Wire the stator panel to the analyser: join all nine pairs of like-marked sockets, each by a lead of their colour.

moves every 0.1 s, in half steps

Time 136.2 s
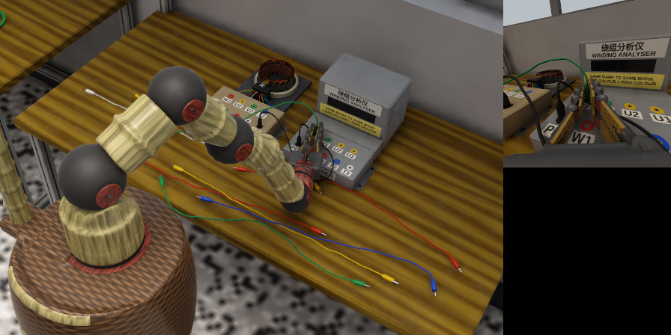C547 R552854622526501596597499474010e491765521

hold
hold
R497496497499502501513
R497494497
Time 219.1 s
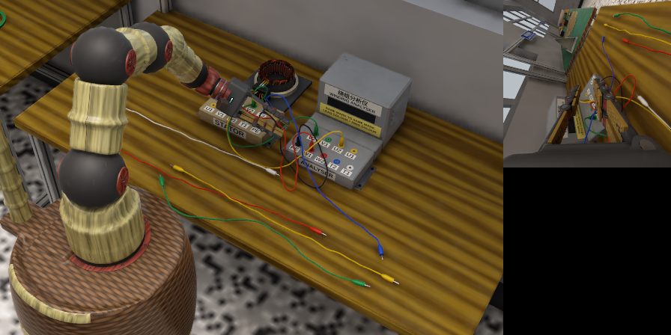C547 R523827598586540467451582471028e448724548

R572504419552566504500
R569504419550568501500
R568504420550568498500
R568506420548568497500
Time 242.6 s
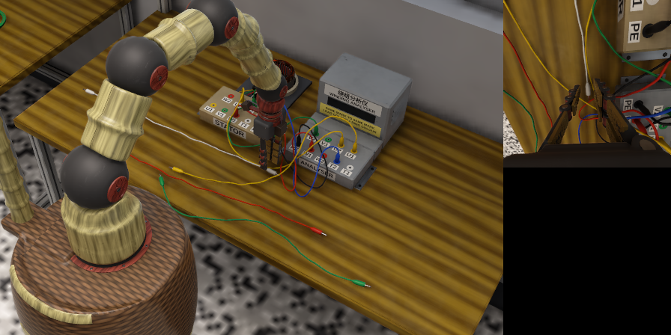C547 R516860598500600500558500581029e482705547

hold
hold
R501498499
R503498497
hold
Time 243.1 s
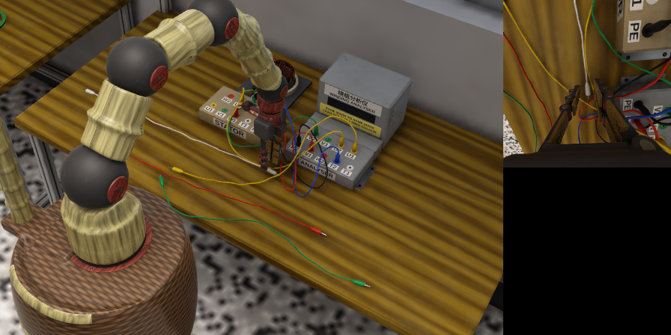C547 R517861598500600500558500581028e482706547

hold
hold
R499512499501496499492
R499528499501494499500
R499532496500494500500
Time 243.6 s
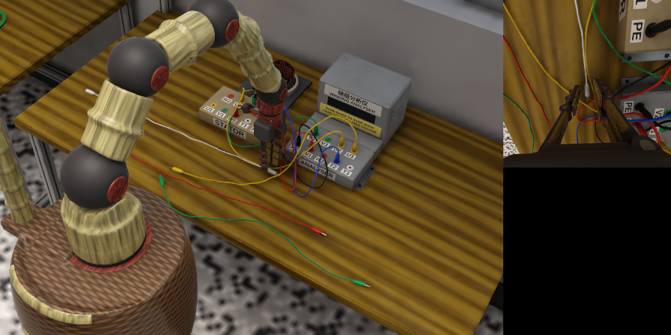C547 R517864598500600501557500582028e482708548

R499522496
R494508487
R486502478
R483498475
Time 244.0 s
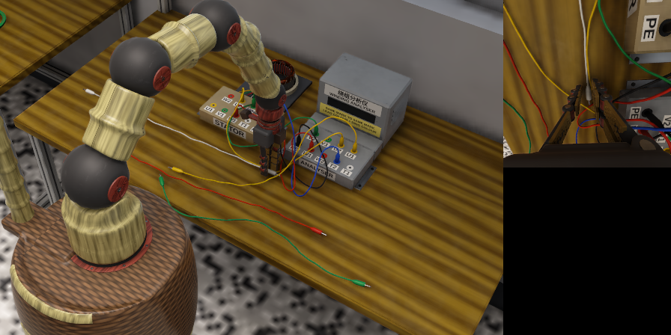C547 R516867596500600501555499583021e482709548

R484500477
R494502487
R497506494499500501480
R500506497
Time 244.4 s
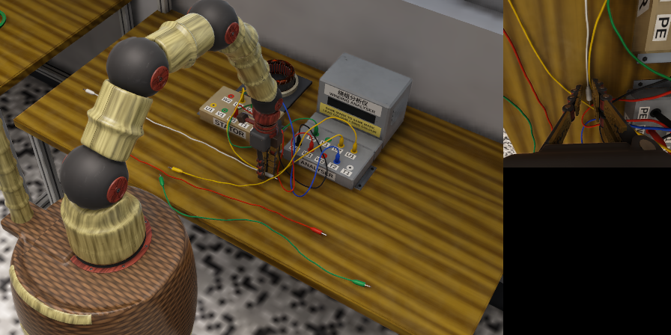C547 R514867594500600501555499583020e482709548

R499508496
hold
hold
hold
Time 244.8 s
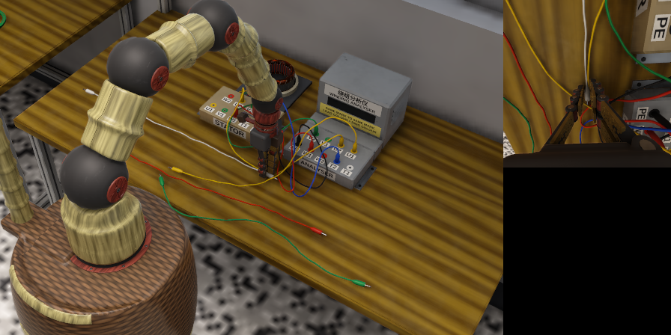C547 R515867595501600501555499583012e482709548

hold
R486488494
R479468495500502503500
R480436502510506505500
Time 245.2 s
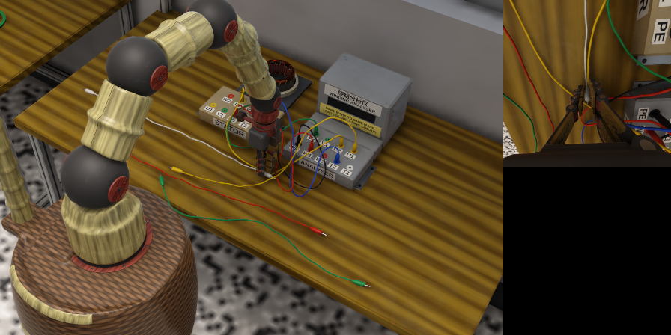C547 R513865594500600501556499583011e481707547

R483412502518512508500
R491400502529520511500
R503402500537524515500
R526408496542526516500e518450424
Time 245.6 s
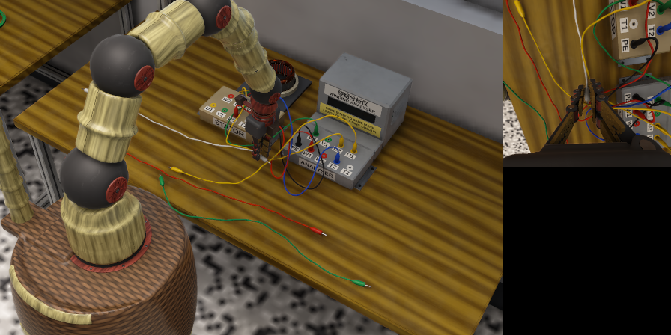C547 R510847595495598519565489575010e479691536

R547418493544528519500
R569432489546528518500
R581448486546528518500
R589458482547530517500
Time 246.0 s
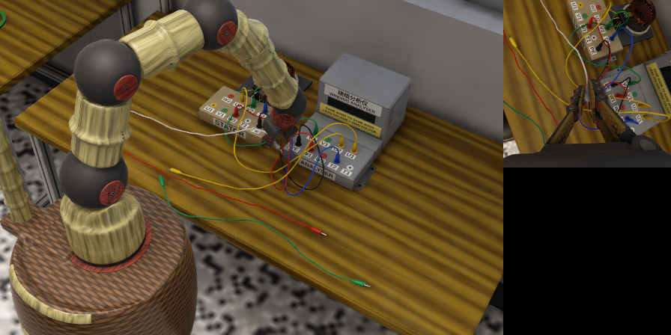C547 R522833593490587549580478555010e483688518

R592466482547530517500
R593472481546530515500
R593474481546530515500
R592478479546530515500
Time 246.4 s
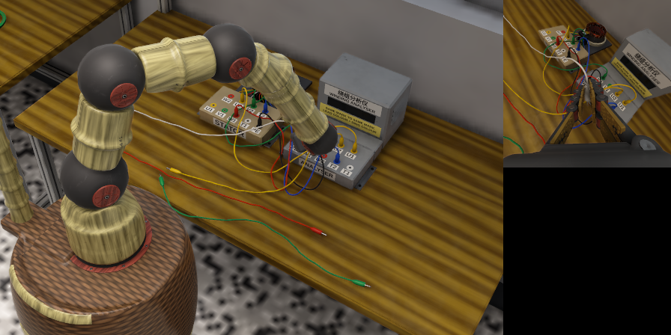C547 R541828589494565575592475530010e491698506

R590480478546530515500
R592482479546530515500
R590490481546530515500
R587510486547530517500
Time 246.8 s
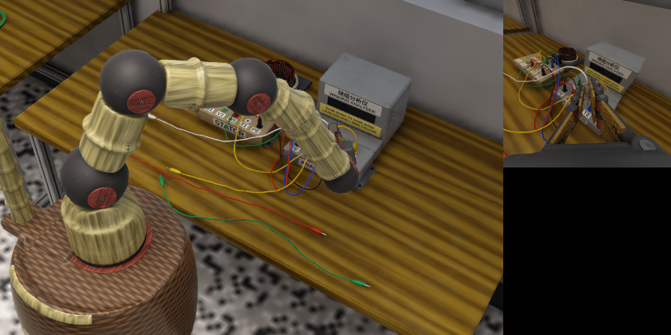C547 R560824585505538592598480503010e501712499

R578534491546530515500
R557562500543530515500
R534578507537526515500
R511582512529522511500
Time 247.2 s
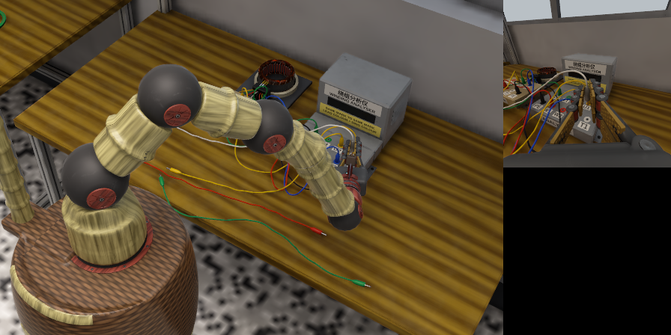C547 R573833584518514597598492483010e509738499

R501574513522516507500
R495556510512510505500
R495538507
R497516505
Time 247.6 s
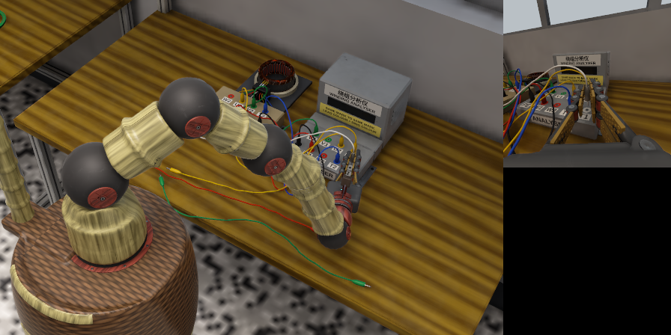C547 R575848586527501596596500473010e509754501

hold
hold
hold
hold
hold
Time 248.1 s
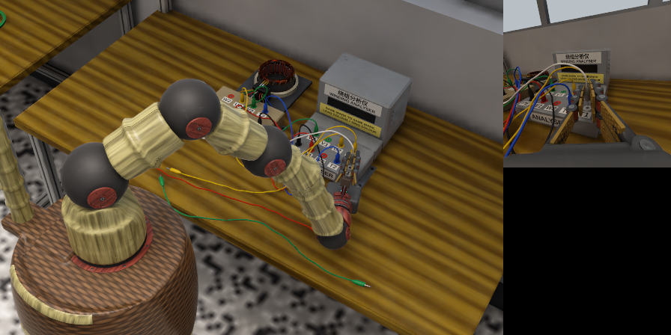C547 R575849587527502596596500473010e509755502

R494496500
R493496501
hold
hold
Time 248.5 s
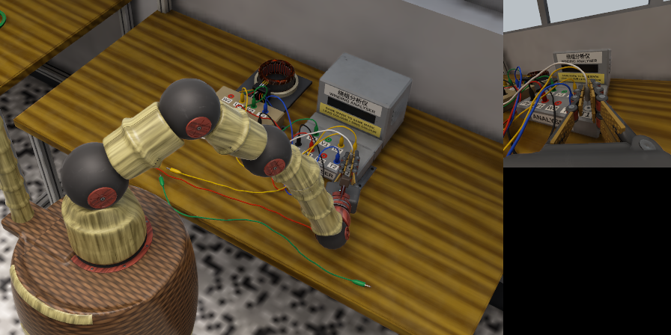C547 R574849587527502596596500473010e509755502

hold
R499498499
R499500499
R499502499
R497504500
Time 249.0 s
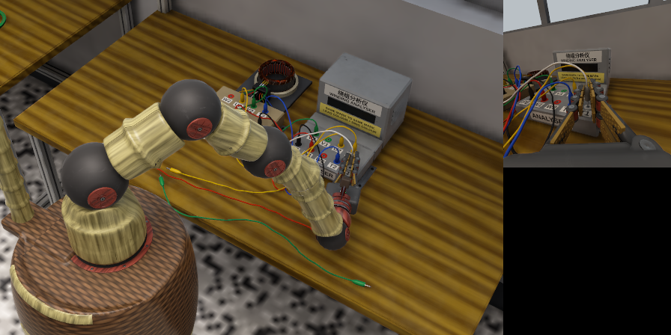C547 R574850587527502596596500473010e509756502

R496506498
R496508498
hold
hold
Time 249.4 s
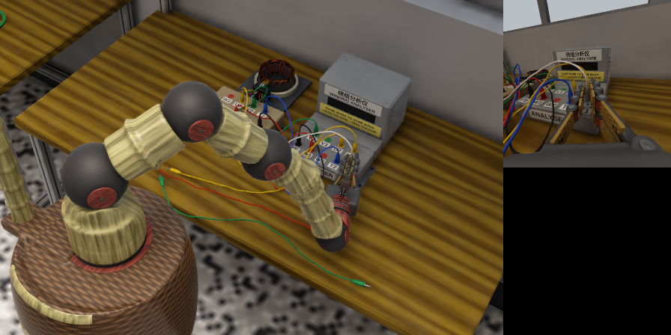C547 R574851587527501596596500473010e509758502

hold
R494512500
R493524498
R492534497496500501500
R489540494491500502500
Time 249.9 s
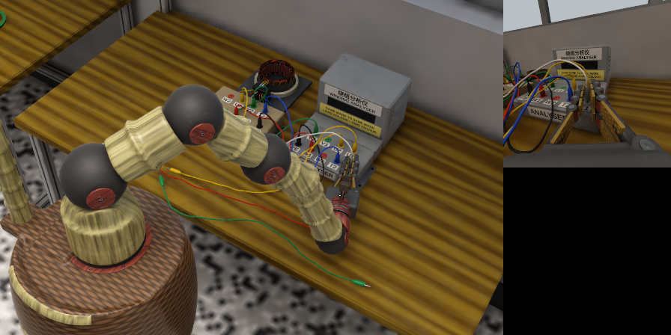C547 R574853587527500596596500473010e510761502

R486548494487500504500
R484556491486502505500
R484552491485502508500
R485548492
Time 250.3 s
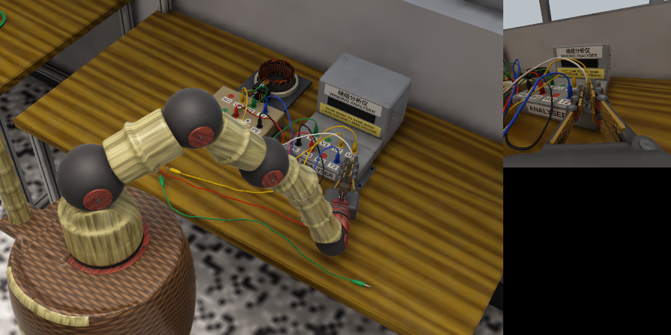C547 R574854586527501596596498474011e510763502

R489522497493500507500
R494500500498500504500
R496494501
R497494500500500503500
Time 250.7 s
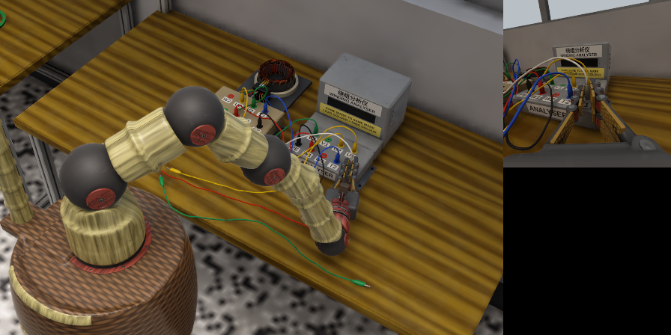C547 R574855586527501596596499473010e510761502

hold
hold
R496494498501500501513
R496492498
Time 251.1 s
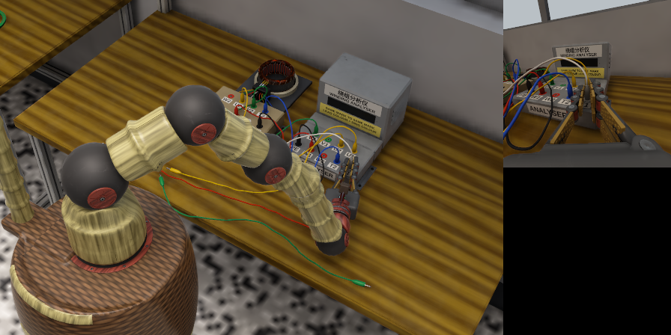C547 R574855586527501596596499473010e510761502

hold
hold
hold
hold
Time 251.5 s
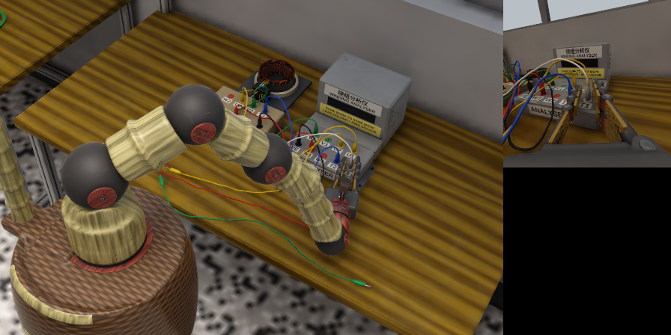C547 R574854586526501596596500474024e510761502

hold
hold
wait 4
R493490480
R486482461499500499500
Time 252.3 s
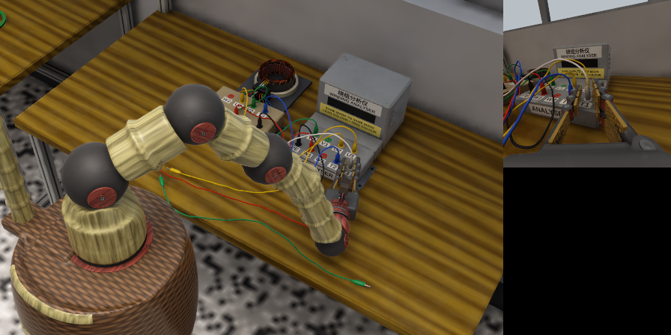C547 R574853584527501596596500473024e510760501

R480464442495492494500
R478444434492480488500
R478420434490470480500
R476404441486462475500
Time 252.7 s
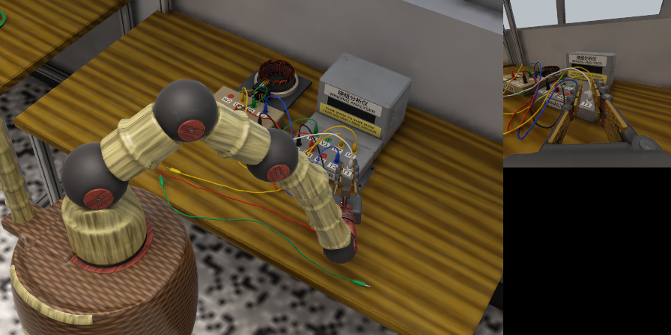C547 R569842571513505599599489487024e512748492

R464394460483454469500
R447400477484446464505e491420478
R422428509484438458500
R403458533483434454500
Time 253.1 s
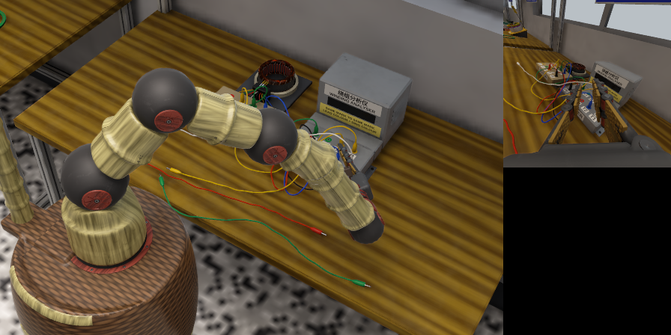C547 R560826568485516597593468520024e510730487

R394484555486434451500
R395498562491432451500
R393506564494432452500
R396506561497432452500
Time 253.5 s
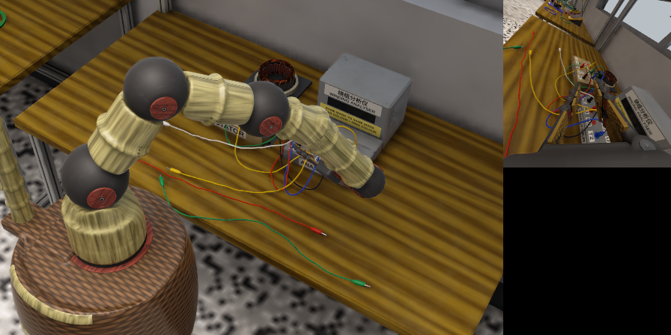C547 R539825580452535581559444559029e506723499

R396506561500432452500
R396506561500432452500
R398504563504434453500
R399504561505434455500
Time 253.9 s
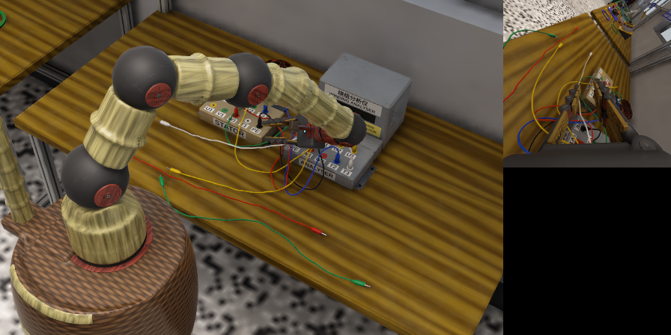C547 R519827592435554553505433574029e498718514

R399506558509432457500
R402506561511432458500
R401506560512432460500
R402504561512432460500
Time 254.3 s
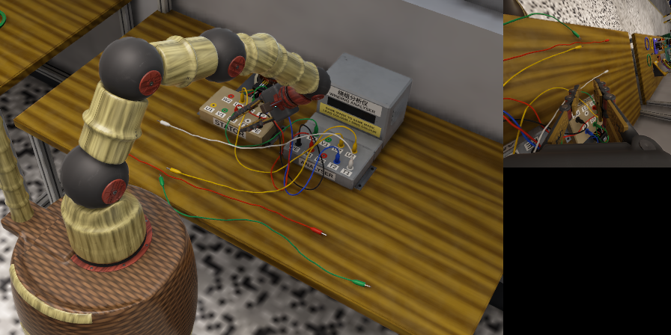C547 R499829605435572525451435558029e485714529

R402506561515430460500
R402506561515430463500
R403504560516430464500
R406504560517430466500
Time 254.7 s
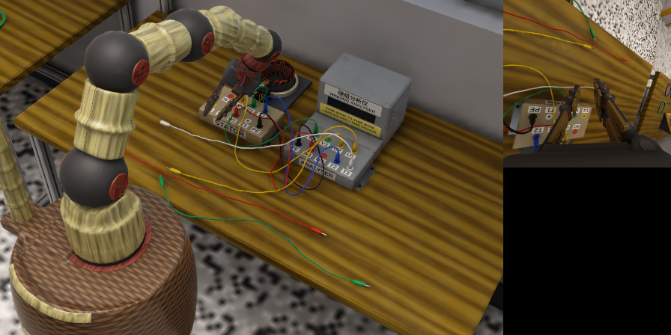C547 R476831620452588502413452512029e469711541

R406506560517430466500
R406506560517430468500
R408504562517428468500
R409506560516428470500
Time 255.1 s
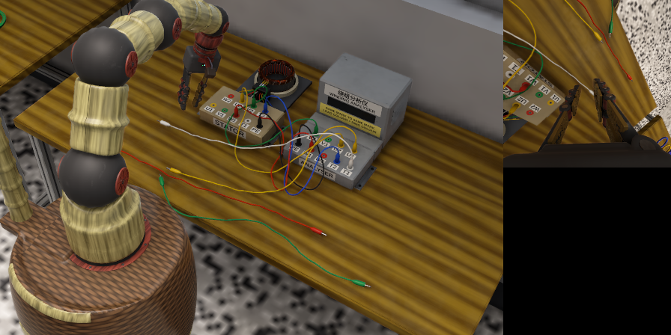C547 R456833633475597494411475461029e452711550

R410520559516434473500
R416538556515442475500
R435566542512450481500
R456588526511458485500
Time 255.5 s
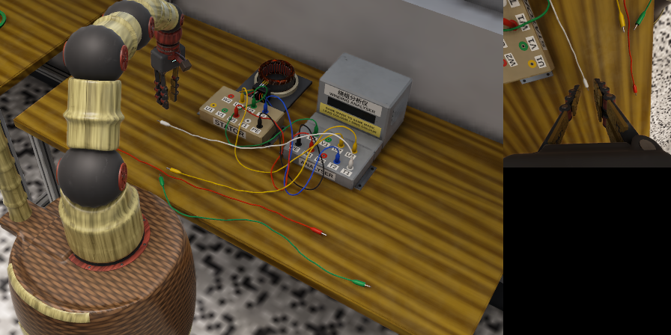C547 R440844644494600496432493427029e437717557

R481592509508468488500
R496580501508476490500
R502556496506488495500
R503534495504496499500
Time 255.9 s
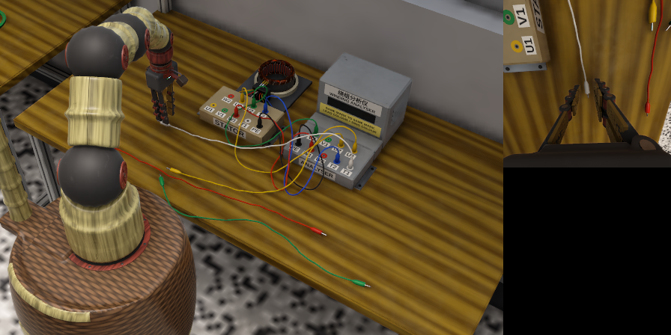C547 R439858646500600499443499418029e433727560

R504514496
hold
hold
R500494497
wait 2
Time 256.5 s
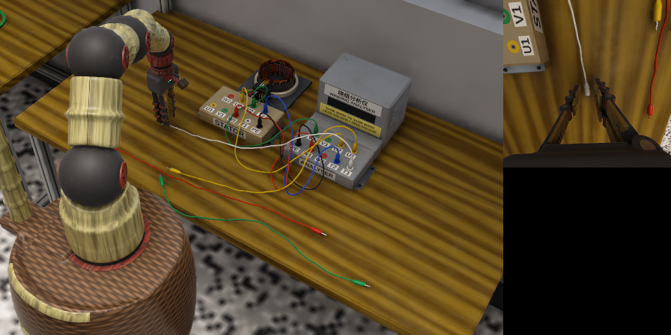C547 R439861646500600500443500418029e434728560

R502496496
R503496495
hold
hold
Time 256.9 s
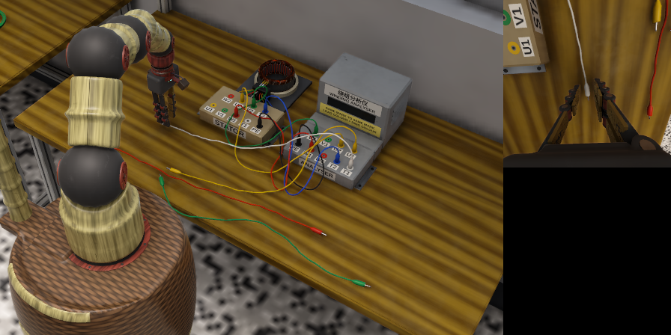C547 R439861645500600500443500418029e434728560

hold
R501512499500492500492
R503530500500484500500
R503536497500486500500
R501528499
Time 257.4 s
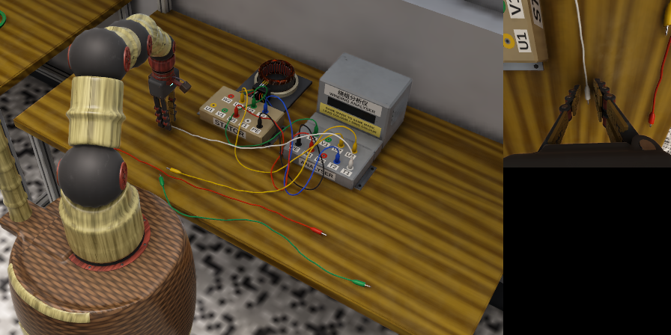C547 R440866646500600500450500413028e434733562

R500514497
R499504496501500499477
R500500494500500500500
R500500494
